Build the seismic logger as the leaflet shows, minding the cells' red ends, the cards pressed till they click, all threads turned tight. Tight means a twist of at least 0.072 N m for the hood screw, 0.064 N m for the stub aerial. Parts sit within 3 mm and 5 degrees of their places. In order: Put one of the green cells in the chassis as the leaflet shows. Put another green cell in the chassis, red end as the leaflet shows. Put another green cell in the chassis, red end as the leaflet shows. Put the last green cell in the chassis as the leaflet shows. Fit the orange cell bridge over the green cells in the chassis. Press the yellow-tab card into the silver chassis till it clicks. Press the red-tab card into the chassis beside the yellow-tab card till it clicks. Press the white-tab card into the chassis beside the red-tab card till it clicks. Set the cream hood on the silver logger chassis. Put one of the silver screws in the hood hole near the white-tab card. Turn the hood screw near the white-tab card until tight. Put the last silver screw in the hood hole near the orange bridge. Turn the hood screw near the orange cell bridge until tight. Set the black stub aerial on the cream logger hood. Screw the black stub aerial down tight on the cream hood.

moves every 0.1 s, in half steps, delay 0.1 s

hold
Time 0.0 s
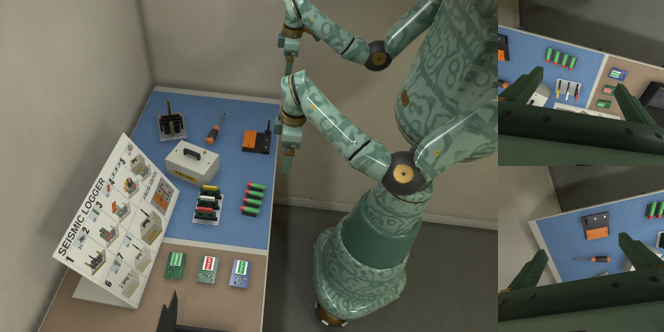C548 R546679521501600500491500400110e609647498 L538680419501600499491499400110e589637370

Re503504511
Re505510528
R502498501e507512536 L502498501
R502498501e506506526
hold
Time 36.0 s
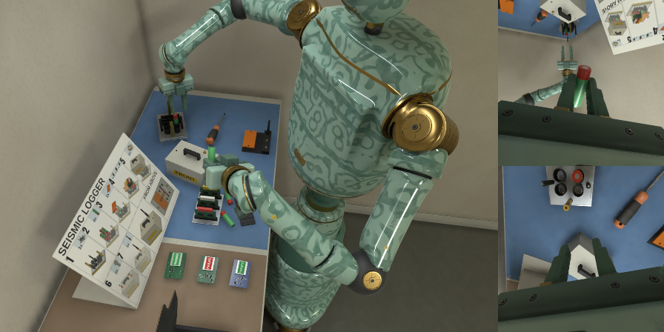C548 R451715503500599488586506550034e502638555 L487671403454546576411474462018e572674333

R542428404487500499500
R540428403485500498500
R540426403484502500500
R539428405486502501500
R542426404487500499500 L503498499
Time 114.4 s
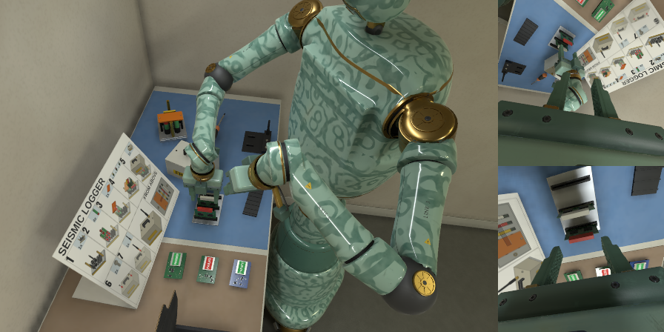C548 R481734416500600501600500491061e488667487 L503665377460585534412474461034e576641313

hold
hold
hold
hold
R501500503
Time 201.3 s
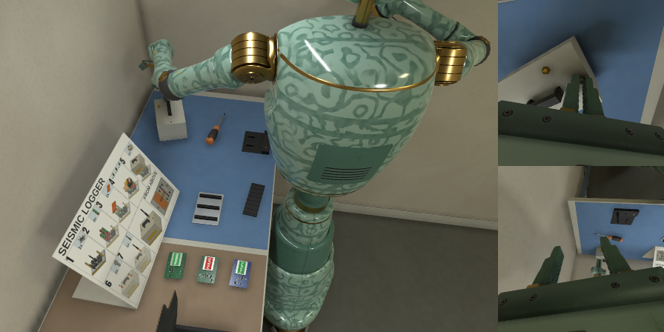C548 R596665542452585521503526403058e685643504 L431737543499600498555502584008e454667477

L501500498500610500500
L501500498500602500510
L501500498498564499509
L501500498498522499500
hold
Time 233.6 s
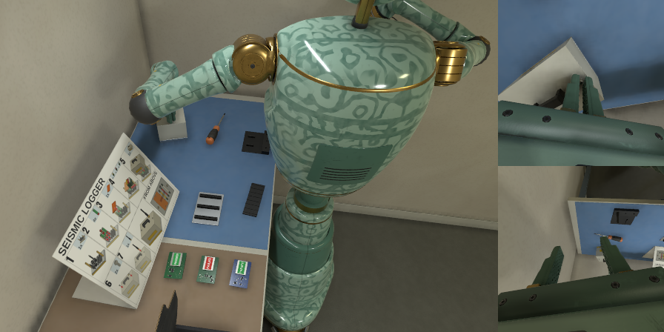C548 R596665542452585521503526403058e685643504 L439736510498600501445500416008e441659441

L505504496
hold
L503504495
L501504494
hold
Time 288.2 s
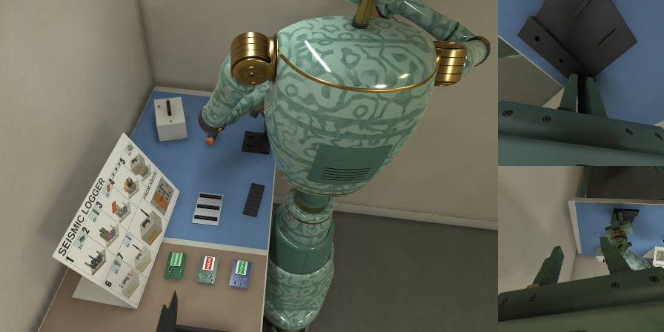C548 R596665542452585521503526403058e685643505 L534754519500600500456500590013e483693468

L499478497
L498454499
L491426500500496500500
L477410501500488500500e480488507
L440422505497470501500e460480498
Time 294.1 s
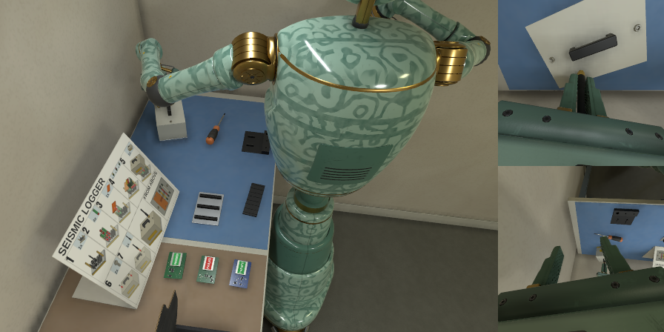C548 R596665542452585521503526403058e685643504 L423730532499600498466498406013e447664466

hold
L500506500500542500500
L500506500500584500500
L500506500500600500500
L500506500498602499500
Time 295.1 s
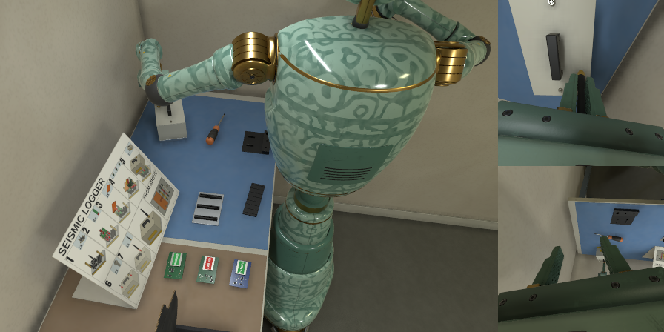C548 R596665542452585521503526403058e685643504 L423730532500600499400500506013e446663465

L498506499500602500500
L498506499500602500500
L498506499500602500500
L498506499500602500500
L498506499500602500500
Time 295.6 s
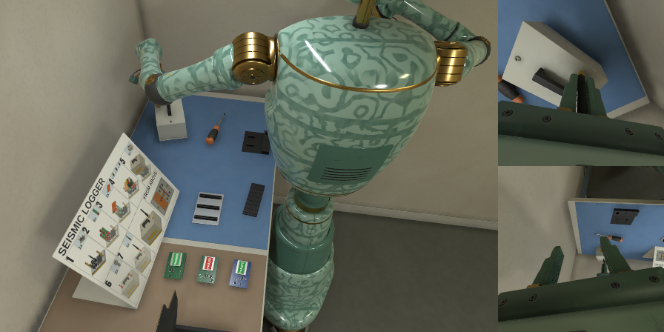C548 R596665542452585521503526403058e685643504 L424730532500600499449501586013e446663465

L498506499500602500500
L498506499500602500500
L498506499500600500500
L498506499500602500500
L498506499500602500500
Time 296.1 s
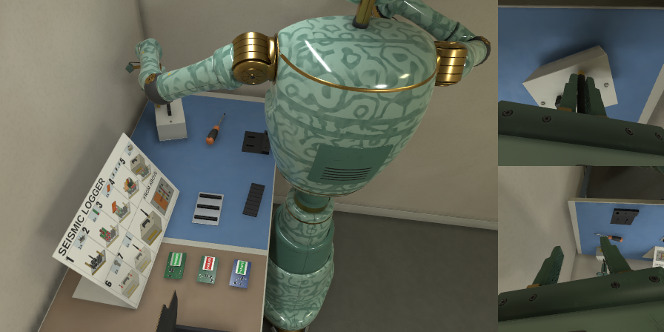C548 R596665542452585521503526403058e685643504 L424730532500600498541501591013e446662465

L500506500500602500500
L500506500500602500500
L500506500500594500510e506508501
L500506500500558500509
L500504500500522500500
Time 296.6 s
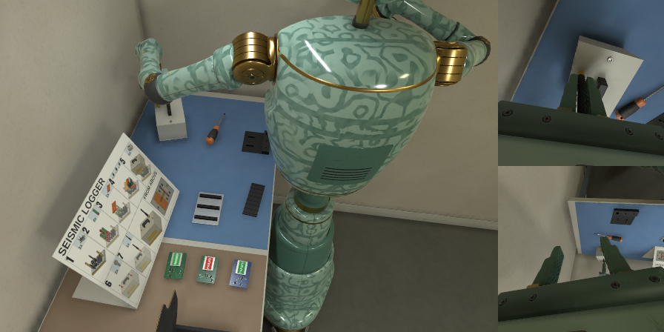C548 R596665542452585521503526403058e685643504 L424730532500600498598500520022e446663466

hold
L500498500500492500500
L498498499500452500500
L500500500500412500500
L500500500500392500500
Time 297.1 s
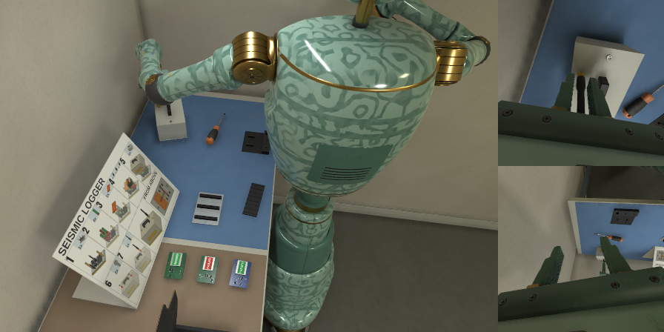C548 R596665542452585521503526403058e685643504 L423731532500600498597500525022e446663466

L501498498500390500500
L501498498499390502500
L500500500499388502500
L500500500500388500500
L500498500500390500500
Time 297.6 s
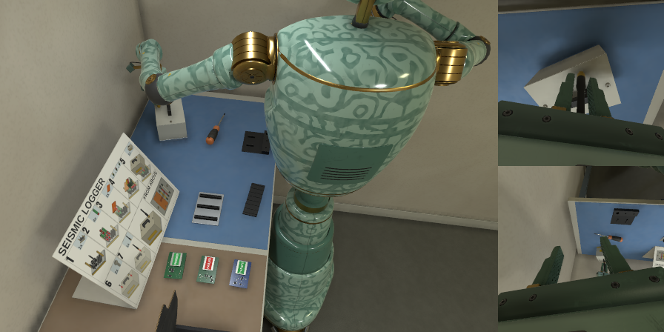C548 R596665542452585521503526403058e685643504 L423731532500600498528502596022e446663466

L500498500500392500500
L500500500500390500500e503506499
L501500498500388500500
L501500498500390500500
L498498499499390502500
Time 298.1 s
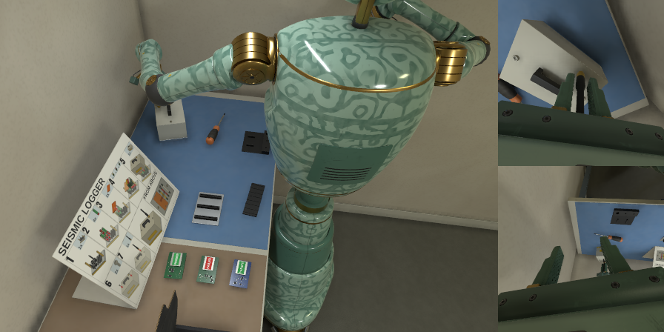C548 R596665542452585521503526403058e685643505 L424731532500600498431501572022e447664466

L500498500499390502500
L501500498500390500500
L501500498500390500500e504506500
L500500500500388500500
L500500500500388500500
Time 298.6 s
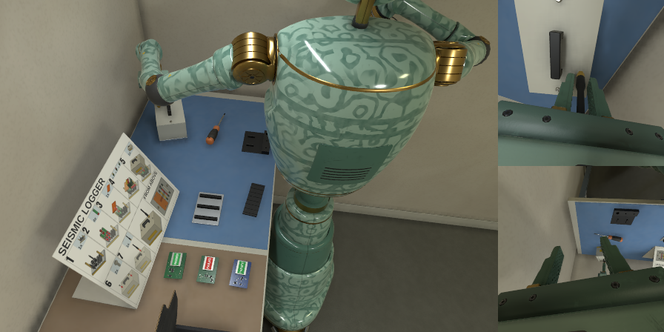C548 R596665542452585521503526403058e685643505 L423731532500600498403499477022e447664466

L500498500500390500500
L501498498502390501500
L501500498502390501500
L500500500500390500500
L500498500500390500500
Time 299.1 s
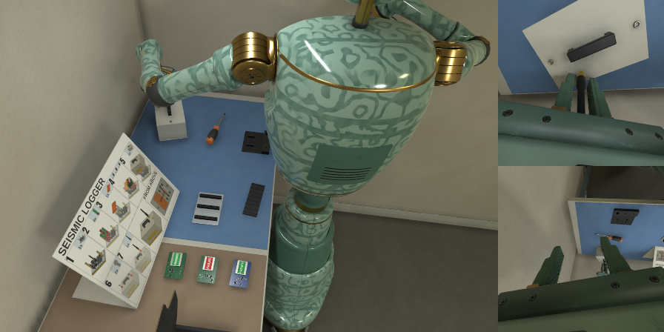C548 R596665542452585521503526403058e685643505 L423731532499600498472498404022e447664465

L500500500500390500500e504506500
L501500498500390500500
L501500498500396500500
L500498500500436500500
L500498500500478500500
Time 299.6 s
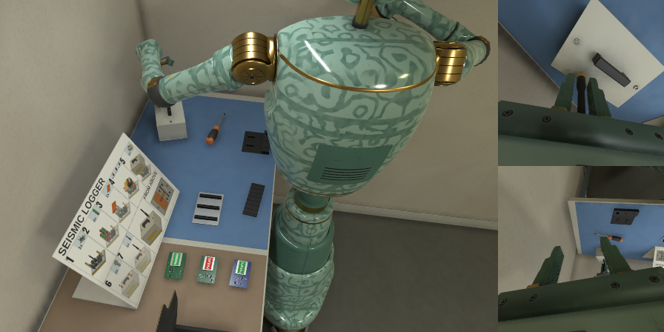C548 R596665542452585521503526403058e685643505 L423731532500600498567499426022e448665466

hold
hold
L501498498500500500491
L501496498500508500500
L500496500500546500494
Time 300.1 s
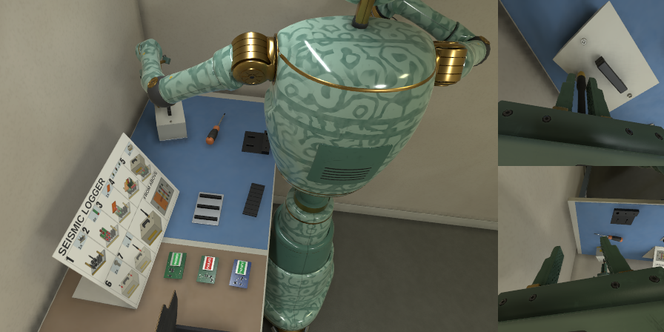C548 R596665542452585521503526403058e685643505 L424731532500600498574499433013e448665466

L500496500500588500500
L500496500500606500500
L500496500500610500500
L500496500500612500500
L501496498500610500500
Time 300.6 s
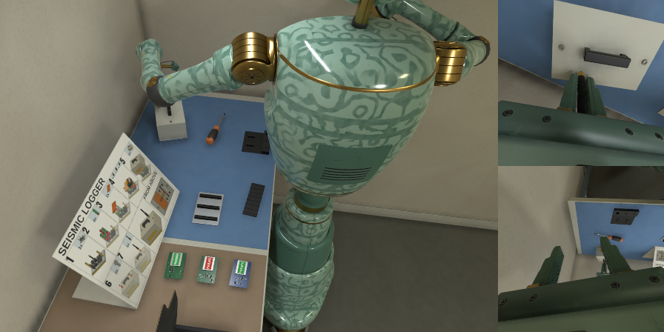C548 R596665542452585521503526403058e685643505 L424731532500600498508498400013e447665466

L501496498500610500500
L500496500500610500500
L500496500500610500500
L500496500498610499500
L500496500498610499500
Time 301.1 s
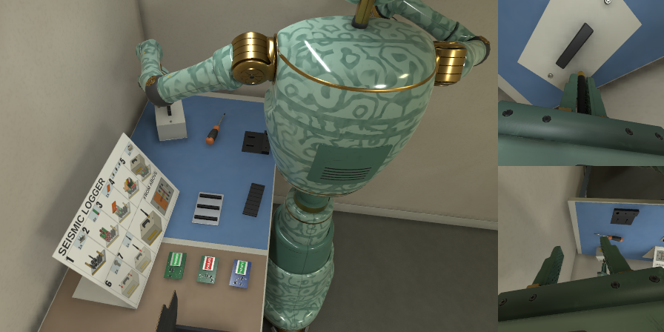C548 R596665542452585521503526403058e685643505 L423731532499600498417499444013e447664465

L501496498500610500500e503502499
L501496498500610500500
L500496500500610500500
L500496500500610500500
L500496500500610500500
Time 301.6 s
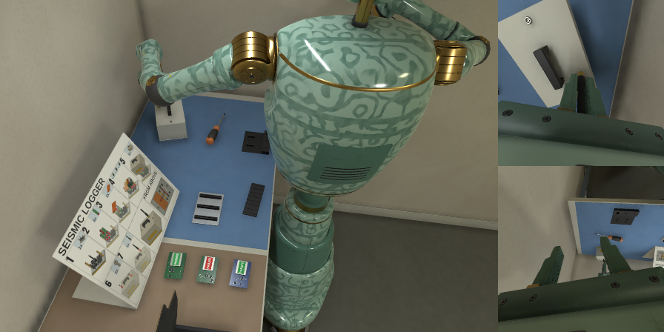C548 R596665542452585521503526403058e685643504 L423731532500600498410500543013e447664465

L501496498500610500500
L501496498500612500500
L501496498500612500500
L501496498500610500500
L500496500498610499500
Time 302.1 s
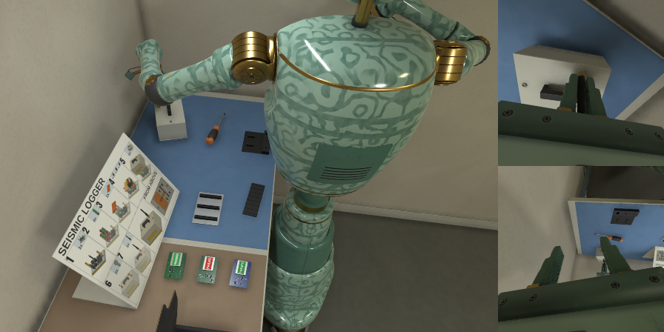C548 R596665542452585521503526403058e685643504 L423731532500600499493501600013e446663465

L500496500498610499500
L501496498500610500500
L501496498500610500500
L501496498500610500500
L501496498500604500510
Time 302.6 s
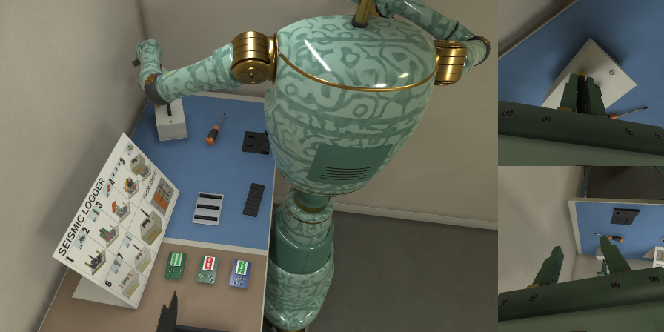C548 R596665542452585521503526403058e685643504 L423731532500600498582501557013e446663465

L501496498500564500509e502506501
L501496498500522500500
hold
L498500499500492500500
L500500500500454500500
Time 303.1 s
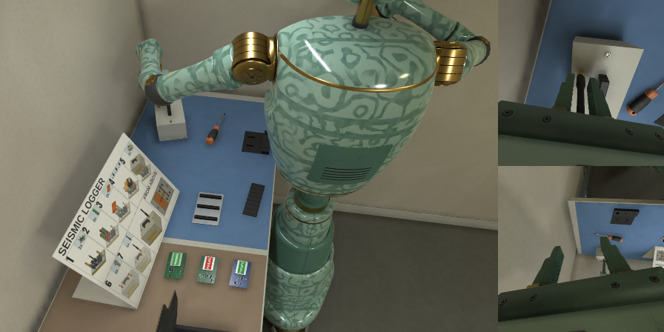C548 R596665542452585521503526403058e685643504 L424730532499600498599501511022e446663465

L500500500500412500500
L501500498500394500500
L501498498500390500500
L500498500500390500500
L500500500500390500500
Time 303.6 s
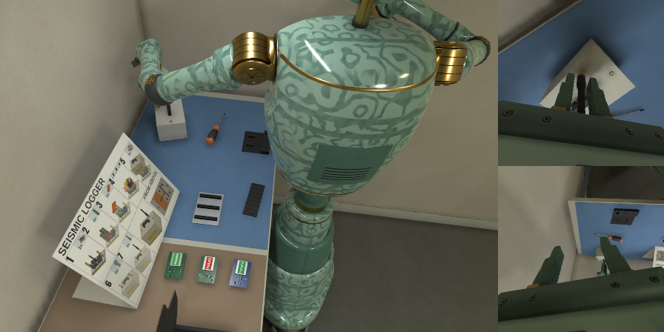C548 R596665542452585521503526403058e685643504 L423730532500600498565502576022e446663465

L501500498500390500500
L501500498500390500500
L500498500500390500500
L500498500500390500500e504506500
L500498500500390500500
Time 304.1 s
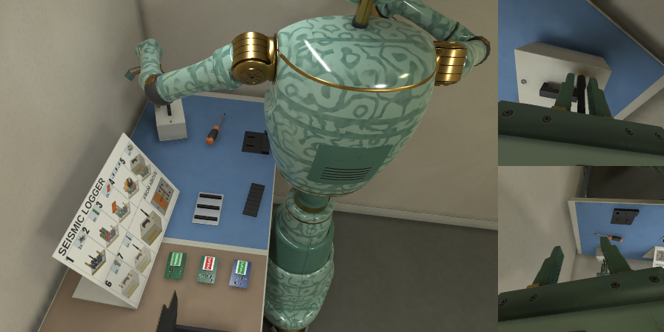C548 R596665542452585521503526403058e685643504 L423730532500600498466502594022e446663465

L501500498500390500500
L500500500500390500500
L500500500500390500500
L500498500500390500500
L501498498500388500500
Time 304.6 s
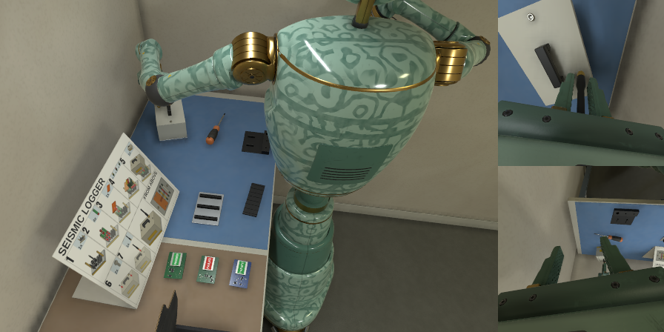C548 R596665542452585521503526403058e685643504 L423731532500600498402500518022e447664465

L501498498500390500500
L500500500500390500500
L500500500500390500500e505508503
L500498500500390500500
L501498498500390500500
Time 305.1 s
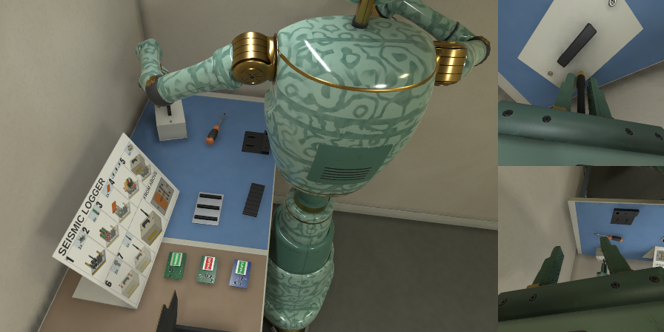C548 R596665542452585521503526403058e685643504 L423731532500600498435499424022e447664466

L500498500500390500500
L500500500500390500500
L500500500500390500500
L501500498500390500500
L501500498500398500500
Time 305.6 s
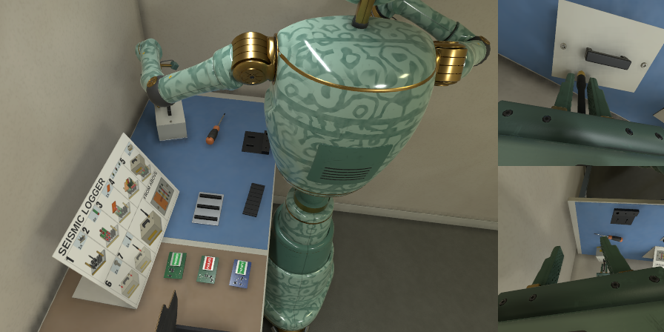C548 R596665542452585521503526403058e685643504 L423730532500600498534498406022e447665466

L501498498500438500500
L500498500500478500500
hold
hold
L501500498500500500491
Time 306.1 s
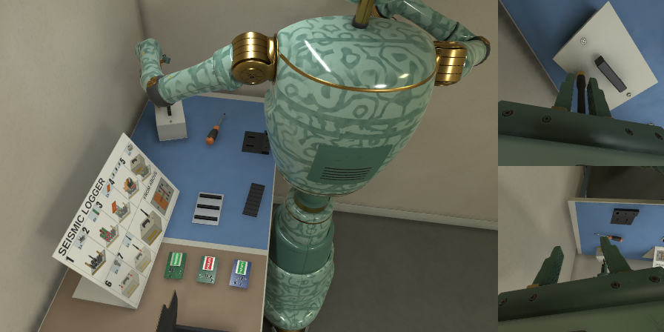C548 R596665542452585521503526403058e685643504 L423730532500600498574498433022e447665466

hold
L498500499
L500500500500500500494
hold
hold
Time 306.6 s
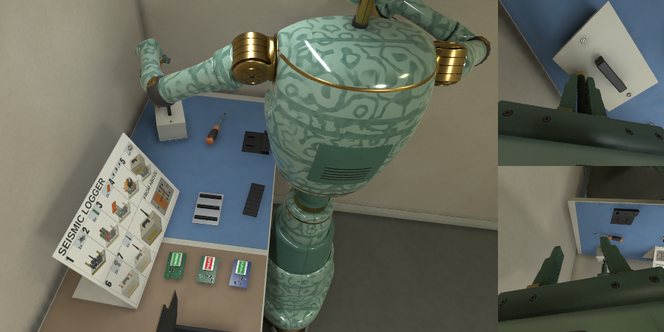C548 R596665542452585521503526403058e685643504 L424730532500600498574499433013e447665466

L500500500500508500500
L500500500502546501500
L500500500500588500500
L500500500500608500500
L500500500500610500500
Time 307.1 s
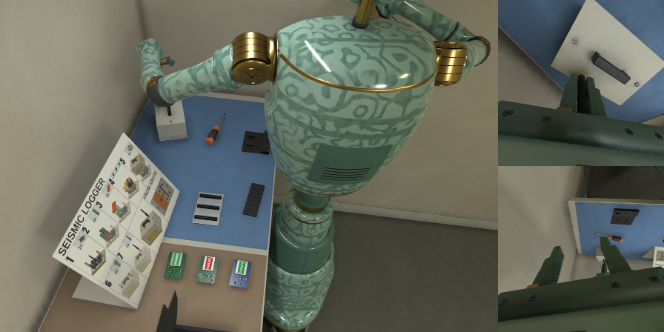C548 R596665542452585521503526403058e685643504 L423731532500600498547498412013e447664466

L500500500500608500500e503504499
L500500500500610500500
L500500500500610500500
L500500500500610500500
L500500500500610500500
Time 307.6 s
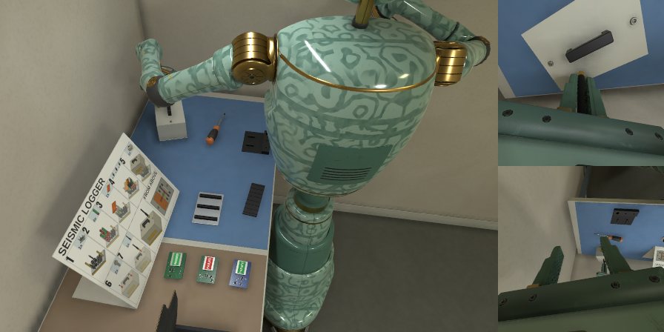C548 R596665542452585521503526403058e685643505 L423731532500600498448498415013e447665466

L500500500500610500500
L500500500500610500500
L500500500500610500500
L500500500500610500500
L500500500500612500500
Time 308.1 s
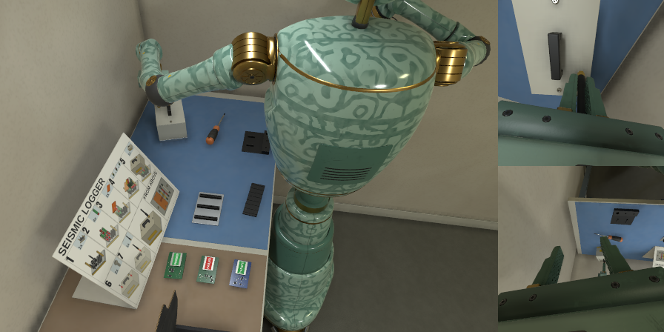C548 R596665542452585521503526403058e685643505 L423731532500600498400500502013e447664465

L500500500500612500500
L500500500500610500500
L500500500500610500500
L500500500500610500500
L500500500500610500500
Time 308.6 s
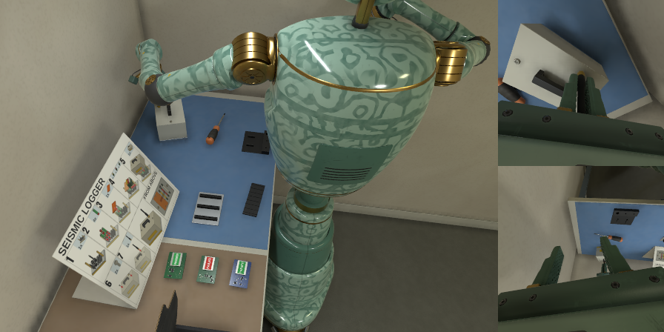C548 R596665542452585521503526403058e685643505 L423731532500600499452501588013e446663465

L500498500500610500500
L500500500500610500500
L500500500500610500500
L500498500500610500500e503504502
L500498500500612500500
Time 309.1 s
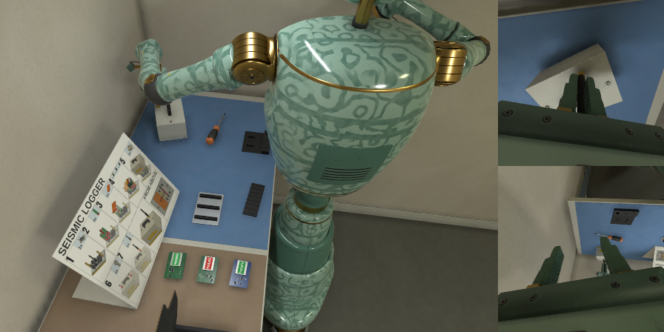C548 R596665542452585521503526403058e685643505 L423731532500600499552501586013e446663465

L500498500500610500500
L500498500500602500510
L500498500500564500509
L500500500500522500500
hold
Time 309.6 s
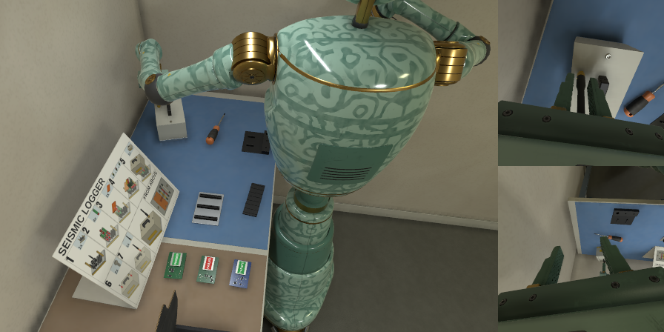C548 R596665542452585521503526403058e685643504 L423731532500600498599500512022e446663465

L501500498500492500500
L501498498500452500500
L498498499500412500500
L498500499500394500500
L500500500500390500500
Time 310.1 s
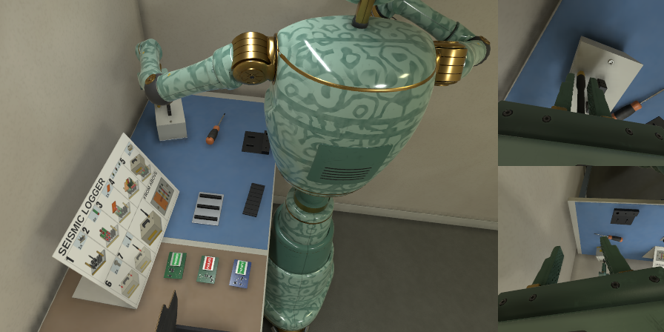C548 R596665542452585521503526403058e685643504 L423731532500600498590501543022e446663465

L501500498499390502500
L501498498499390502500
L500498500500390500500e504506500
L500498500500390500500
L501500498500390500500
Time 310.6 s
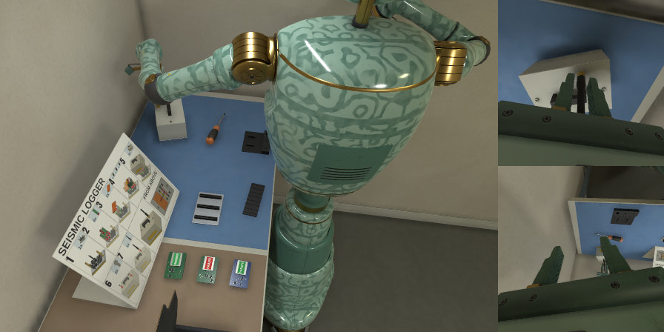C548 R596665542452585521503526403058e685643504 L423731532500600498508502600022e446663465

L500500500500390500500
L500500500500390500500
L501498498500388500500
L501498498500390500500
L500500500500390500500
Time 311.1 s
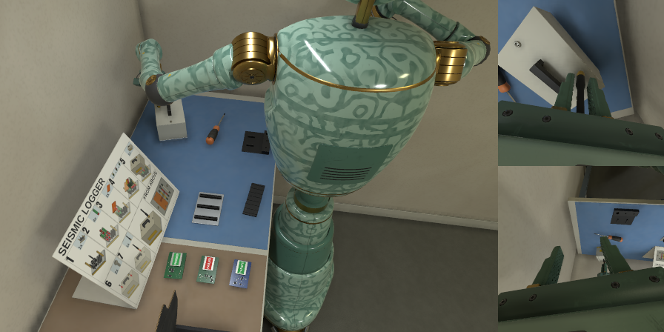C548 R596665542452585521503526403058e685643504 L423731532500600498417501556022e446663465

L500500500500390500500e504506500
L501498498500390500500
L501498498500390500500
L500500500500390500500
L500500500500390500500
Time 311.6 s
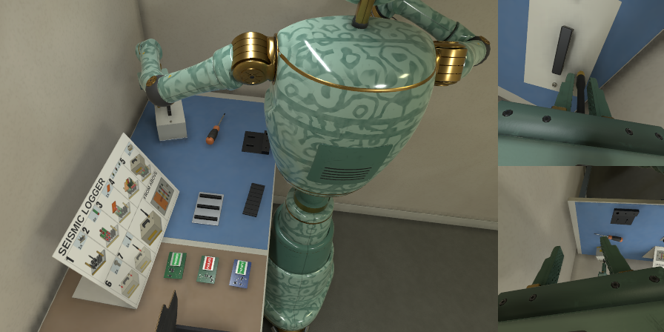C548 R596665542452585521503526403058e685643504 L423731532500600498410499457022e447664465

L500500500500390500500
L500498500500390500500
L501498498500390500500e504506500
L501500498500390500500
L501500498500390500500
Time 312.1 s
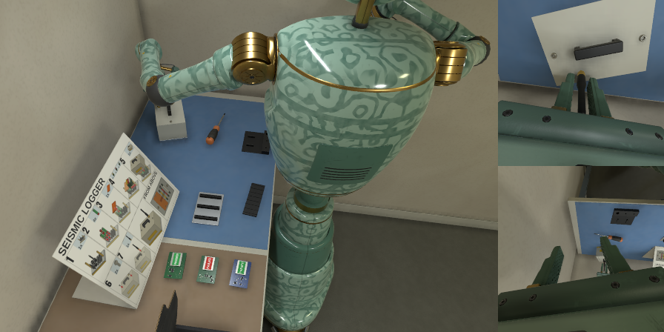C548 R596665542452585521503526403058e685643504 L423730532500600498492498400022e447665466

L500500500499390502500
L500498500499398502500
L500498500502436501500
hold
hold
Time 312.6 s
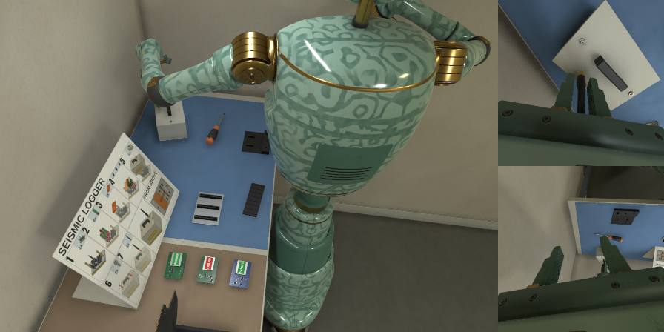C548 R596665542452585521503526403058e685643504 L423731532500600498573499432022e448665466

L500500500500500500500
hold
L500500500500500500491
L501498498
L501498498500500500494
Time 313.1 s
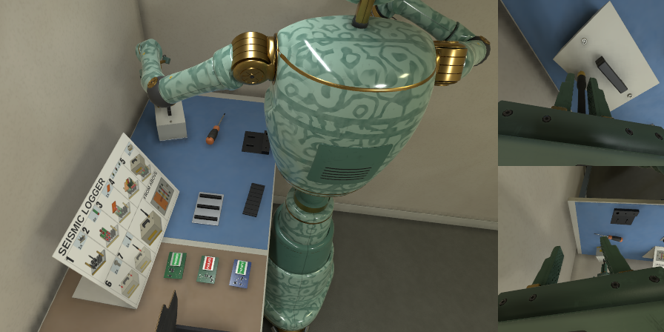C548 R596665542452585521503526403058e685643504 L423731532500600498575499433015e448665466

hold
L500500500500508500500
L500500500500548500495
L500500500500588500500
L501500498500606500500
